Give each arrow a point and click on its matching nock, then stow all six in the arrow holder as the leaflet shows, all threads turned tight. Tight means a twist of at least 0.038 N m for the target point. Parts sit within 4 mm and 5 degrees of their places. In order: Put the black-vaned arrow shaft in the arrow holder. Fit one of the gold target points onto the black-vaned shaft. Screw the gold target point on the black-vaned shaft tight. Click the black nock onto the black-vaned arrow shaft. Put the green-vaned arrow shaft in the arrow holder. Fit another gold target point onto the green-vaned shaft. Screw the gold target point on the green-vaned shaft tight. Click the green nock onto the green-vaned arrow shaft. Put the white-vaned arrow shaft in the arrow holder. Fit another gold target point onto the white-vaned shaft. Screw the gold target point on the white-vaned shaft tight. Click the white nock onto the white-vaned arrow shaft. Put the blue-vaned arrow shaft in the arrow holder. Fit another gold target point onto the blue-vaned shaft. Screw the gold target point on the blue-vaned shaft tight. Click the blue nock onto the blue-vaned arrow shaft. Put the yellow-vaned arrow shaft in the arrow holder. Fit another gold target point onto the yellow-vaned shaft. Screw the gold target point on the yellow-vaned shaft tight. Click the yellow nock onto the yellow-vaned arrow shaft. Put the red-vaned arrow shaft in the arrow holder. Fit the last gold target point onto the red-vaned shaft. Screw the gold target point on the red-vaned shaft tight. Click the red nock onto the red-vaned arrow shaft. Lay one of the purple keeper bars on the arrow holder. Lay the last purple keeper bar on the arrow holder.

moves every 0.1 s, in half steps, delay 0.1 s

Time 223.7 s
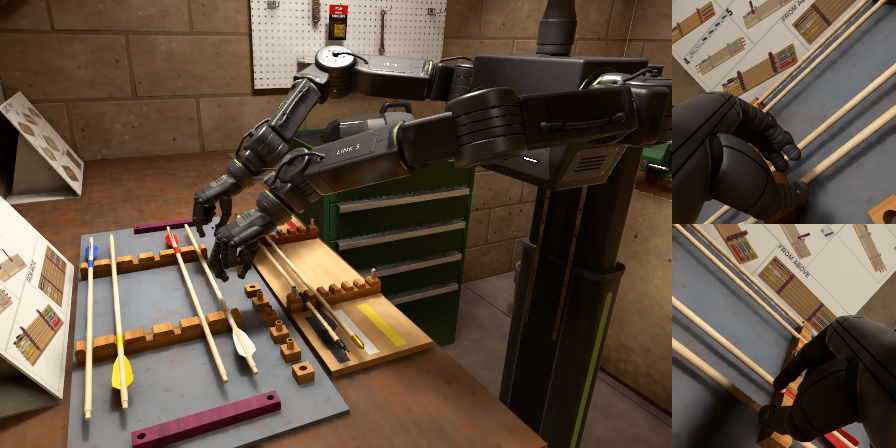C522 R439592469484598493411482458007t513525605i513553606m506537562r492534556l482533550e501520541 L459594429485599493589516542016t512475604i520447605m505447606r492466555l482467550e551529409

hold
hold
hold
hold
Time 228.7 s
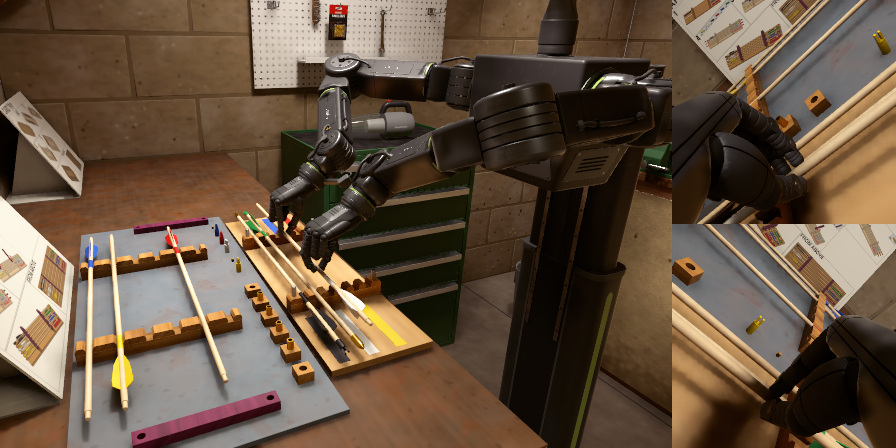C522 R474597484484598493411482457000t513528605i514545606m506537559r492534553l482533548e507524566 L493596444484598492588517543005t513471605i520453605m506453605r492465552l482467547e558527398

R502510500 L504512499500502500500
R500522498 L504524499
R502528498 L504532499
R500526498 L506532499
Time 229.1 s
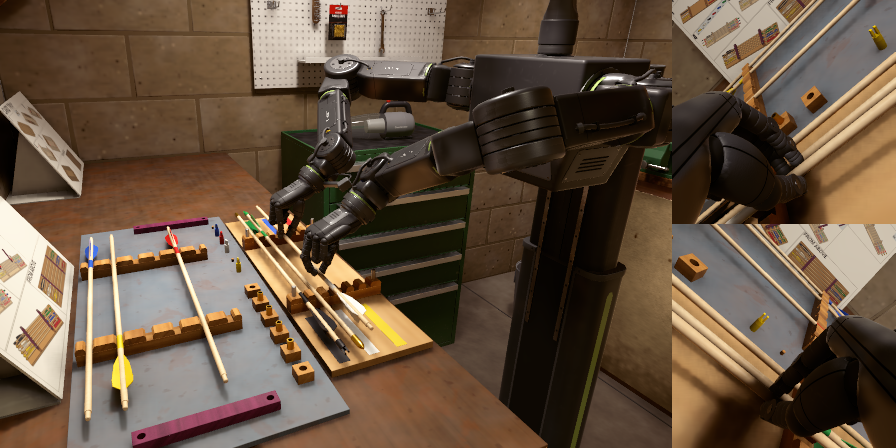C522 R474599484484598492412482457000t513528605i514545606m506537559r492534553l482533548e507525565 L493599444484598492589517543005t513471605i520453605m506453605r492465552l482467547e558528398

R502518500 L504522499
L504510499
R504502499500500500500
hold
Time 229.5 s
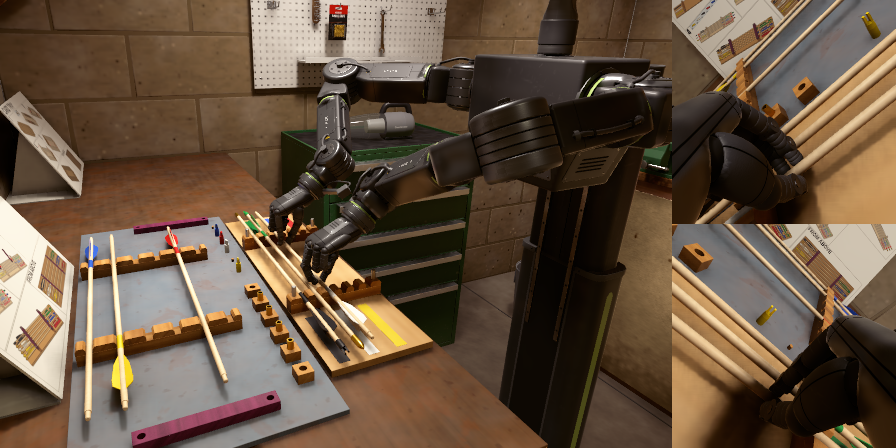C522 R473602484484598492412482457000t513528605i514545606m506537559r492534553l482533548e506527565 L493603444484599493589517543005t513470605i520452605m506453605r492465552l482467547e557531398

hold
Rt500503500 Lt500498499i500501500m500502499
Rt501500500i500501500 Lt500501500i500501500m500501500
Rt500499500 Li500499500m500499500
Rt500499500i500502501 Lt500502500i500498500m500498500
Rt500498500i500503501 Lt500502500i500497500m500497500
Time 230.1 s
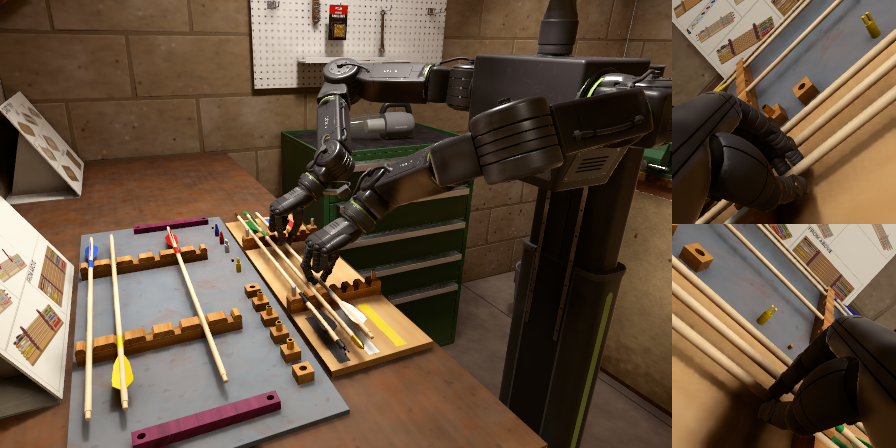C522 R473602484484598492412483457001t513527605i514545606m506537559r492534553l482533548e506527564 L493603444484599493589517543007t513471605i520452605m506452606r492465552l482467547e557531398

Rt500497499i499504500 Lt500503500i500497500m500497500
Rt500496499i499508499m500500501r500500501l500500501 Lm500497500r500500501l500500501
R502498500t500499499i499506499m500500502r500500502 Lt500501500
Rt500502500i500504499 Lr500500501l500500501
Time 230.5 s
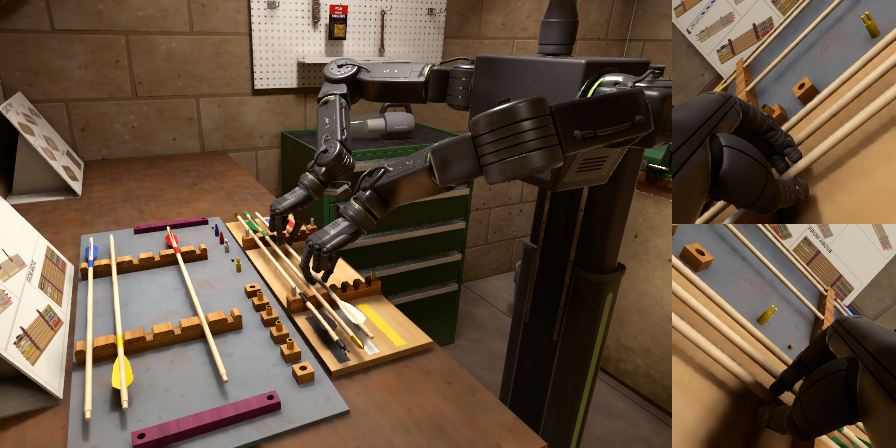C522 R473602484484598492412483457006t513524605i513548607m506537559r492534553l482533548e506527565 L494603444484599493589517543013t512474605i520449605m506449606r492465553l482467547e557531398

Rt500503500m500500502l500500501
R502488500r500500501 L502494500
R502472500 L502484500
R502456491498500498500t500497500i500504500l501500501 L504474497r500500501l500500501e500476498
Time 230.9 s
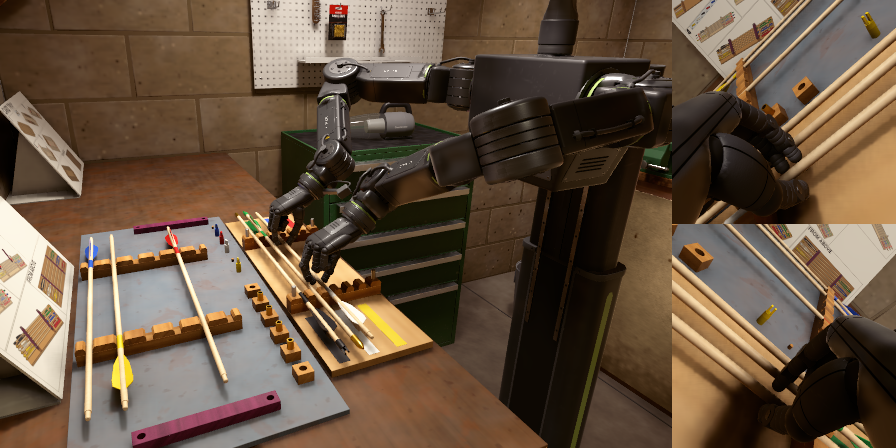C522 R473602484484598492412483457006t513526604i513552606m506537562r492534555l482533549e506527565 L494603444484599493589517543013t512474605i520448605m506448605r492466554l482467548e557531398

R500444478493502495500e499470494 L504468497e498466498
R498444466488504492500e495472487 L505464495t500493500i500505500m500506500r500501502l500501502e502462498
R496452458484504491500i499501500e495478483 L506460491500500498500e503458495
R497464452477506488500e492492481 L511460482t500493500i500505500m500506500e509450492
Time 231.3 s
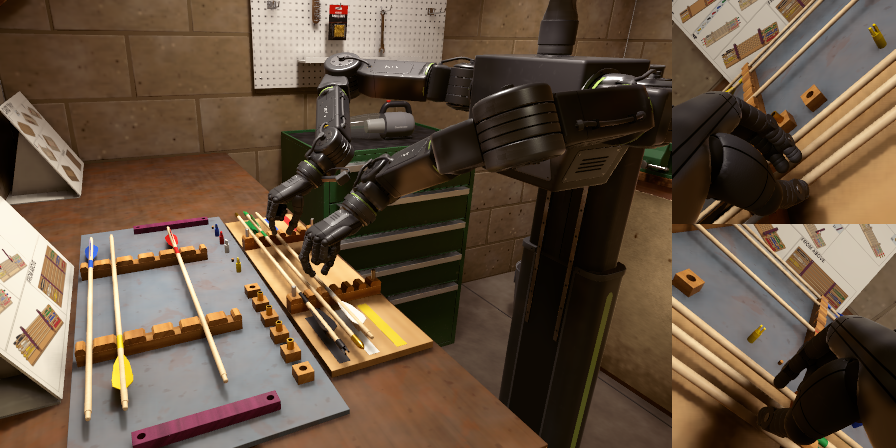C522 R473594481486598489411483458010t513523604i513555606m506537562r492534555l482533550e506523565 L494598443484598493589517543011t513473605i520449605m506449606r492466555l482467549e558526398

R496476446471506485500 L513462473501500496500t500494500i500506500m500506500e514448487
R495484442466508482500 L518468466503500493500i500505500e522458476
R493492442466508480500 L521476459504500491500t500494498i499503499m499504498r500500499l501499499e529468468
R494496444466508480500 L524488453506500487500t501492498i499503499m499504498r500500498l501499498
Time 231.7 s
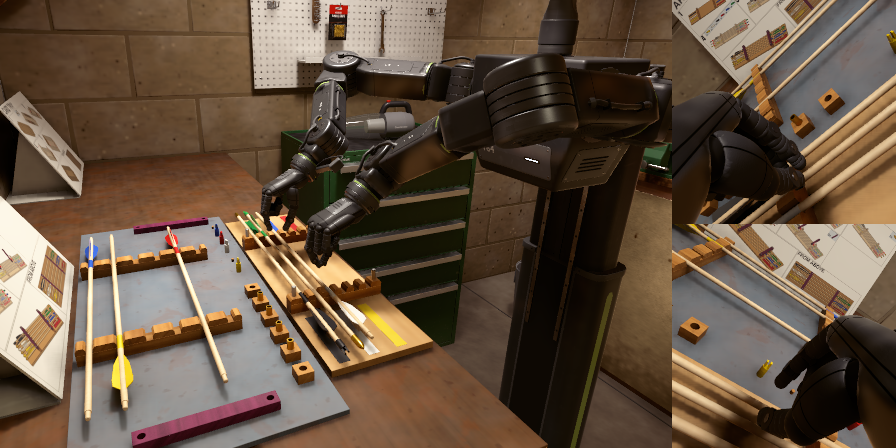C522 R472589472494597475408485464010t513523604i512556606m506537562r492534555l482533550e505523562 L495592440486599493589515543000t513465605i520456606m506456606r492467556l482468550e560518395

R496500448466508482500 L524498445507500484500t500494498
R497500450466508482500 L526506442509500484500r500500498l500500498e542504451
R497500450466508484500 L526510442509500484500m500503499r500499498e540510454
R494502448466508482500 L524510453506500487500t500496499r500499499
